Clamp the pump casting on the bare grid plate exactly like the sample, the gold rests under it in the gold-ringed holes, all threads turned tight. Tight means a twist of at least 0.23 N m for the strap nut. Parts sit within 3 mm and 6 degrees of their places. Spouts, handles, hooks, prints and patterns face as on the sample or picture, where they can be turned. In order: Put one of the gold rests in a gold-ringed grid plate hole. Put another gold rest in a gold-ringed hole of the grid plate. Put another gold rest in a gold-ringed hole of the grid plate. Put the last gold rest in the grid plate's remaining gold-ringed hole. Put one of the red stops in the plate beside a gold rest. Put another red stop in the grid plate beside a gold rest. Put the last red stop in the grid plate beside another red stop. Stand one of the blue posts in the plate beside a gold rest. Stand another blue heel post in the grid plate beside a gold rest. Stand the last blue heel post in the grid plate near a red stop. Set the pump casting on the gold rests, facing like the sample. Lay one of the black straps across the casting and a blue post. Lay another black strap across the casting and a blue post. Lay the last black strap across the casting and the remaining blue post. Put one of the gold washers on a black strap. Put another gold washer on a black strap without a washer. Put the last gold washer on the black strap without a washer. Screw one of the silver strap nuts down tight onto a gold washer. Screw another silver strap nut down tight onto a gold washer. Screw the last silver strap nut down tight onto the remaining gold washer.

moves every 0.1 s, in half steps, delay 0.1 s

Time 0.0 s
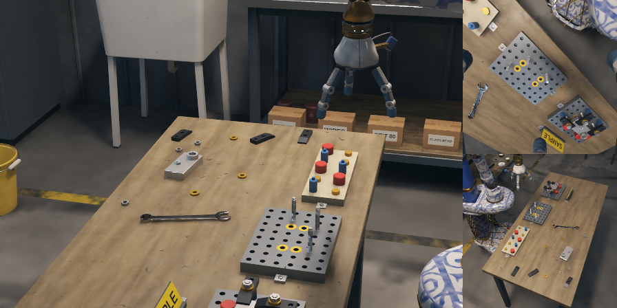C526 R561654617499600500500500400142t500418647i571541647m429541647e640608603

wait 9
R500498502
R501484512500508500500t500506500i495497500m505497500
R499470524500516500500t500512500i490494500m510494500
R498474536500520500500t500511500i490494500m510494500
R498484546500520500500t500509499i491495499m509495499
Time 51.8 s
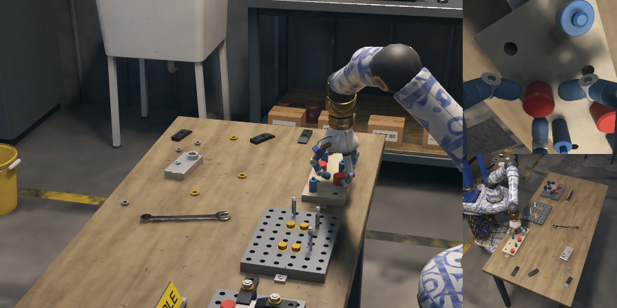C526 R564730676500600501473500596041t500471633i524514632m476514632e580631605

R500500500t500507500i496497500m504497500
hold
Rt500504500i496497500m504498500
Rt500498500i496498500m504498500
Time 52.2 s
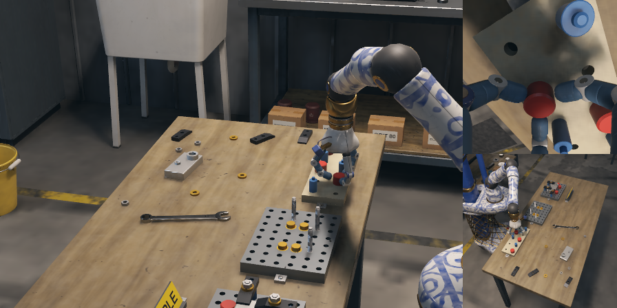C526 R564730676500600501473499596031t500477633i521512632m479512632e580631605

Ri496498500m504498500
Ri498499500m502499500
Rt500503499i496498498m504498498
Rt500507497i492496495m507496495
Rt500509496i489494493m511494493
Rt500507496
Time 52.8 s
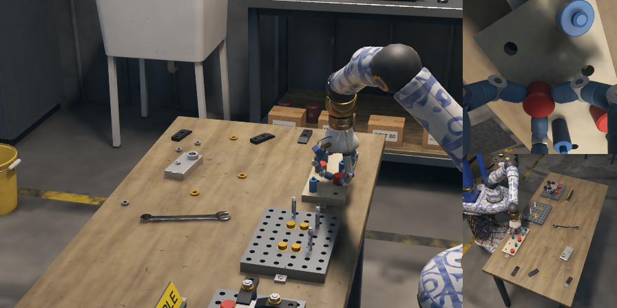C526 R564730676500600501473499596027t500478632i518510632m482510632e580631605

hold
hold
R500488500i490495494
R502478500
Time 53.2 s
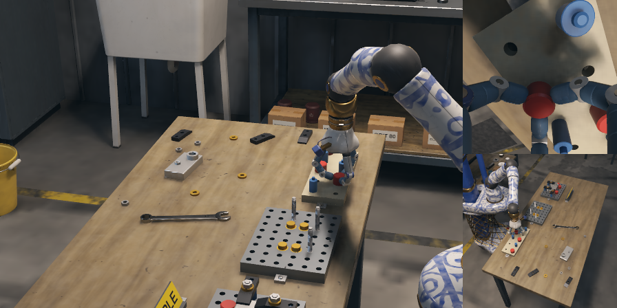C526 R564730676500600501473500596025t500479632i518510632m482510632e580631605

R502468498
R500458500498500500500
R498440500
R496428498500498500500e514482482
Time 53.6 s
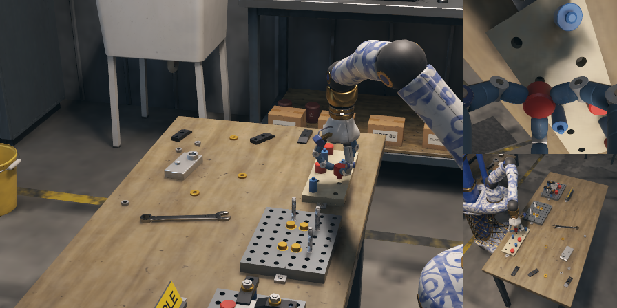C526 R564722676500600500473500596025t500479632i518510632m482510632e582628604

R486424482500496500500
R468428462500494500500
R447448437500492500500
R431472419500490500500
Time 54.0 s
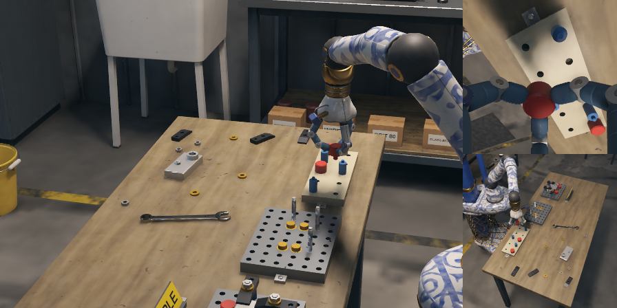C526 R559706670500600501469499595025t500479632i518510632m482510632e586623597

R424490410498488498500
R425498406498486500500
R423500406500488500500
R423500408500488500500
